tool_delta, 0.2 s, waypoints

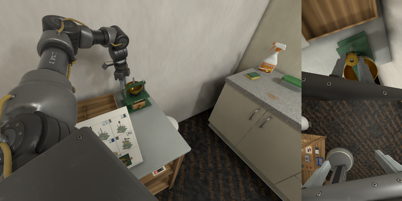R 584 354 19, 0 100 0, 74 0 -67, 110. L -163 509 659, 0 100 0, 14 0 99, 29. Base. Head 42 44. Camera 1518, 0 70 72, 100 0 0

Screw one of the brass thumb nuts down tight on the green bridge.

R500500500 L500499500500500554510 B500500500
